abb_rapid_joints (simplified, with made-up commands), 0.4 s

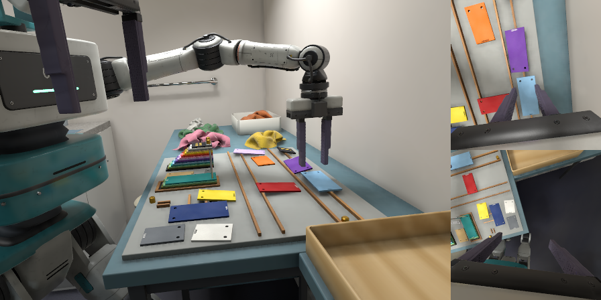R joints 129 30 -93 104 -53 98 -105, 359 -99 278, 0 0 -100, 0 -100 0, 128. L joints 104 29 -121 49 -65 80 127, 618 319 66, 1 0 -100, 92 38 1, 49. Torso joints 285. Base. Camera 634 -414 294, -33 91 -26, 95 32 -7
T_ROB_R: MoveAbsJ [128.6,30.5,-92.7,103.7,-53.5,98.2,-104.9], v10, fine, tool0;
T_ROB_R: g_MoveTo 128.0;
T_ROB_L: MoveAbsJ [103.9,28.9,-121.0,49.1,-65.0,80.1,127.4], v10, fine, tool0;
T_ROB_L: g_MoveTo 48.7;
Set_torso [284.6];
Set_base [0.0,0.0,0.0];

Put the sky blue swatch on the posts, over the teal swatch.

T_ROB_L: MoveAbsJ [104.2,31.1,-121.2,49.9,-65.4,80.1,125.9], v50, fine, tool0;
T_ROB_L: g_MoveTo 67.9;
Set_base [-0.1,0.0,0.0];
